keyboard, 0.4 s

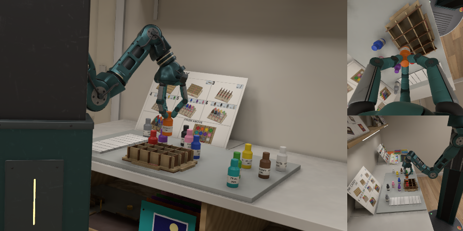R 1 239 1394, 2 100 1, -100 2 7, 13, tips 0 -15 151, 12 7 152, -13 7 151. Base. Camera 405, 1 17 98, 100 -7 0

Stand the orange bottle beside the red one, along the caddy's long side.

> a10 f24 w7 x13
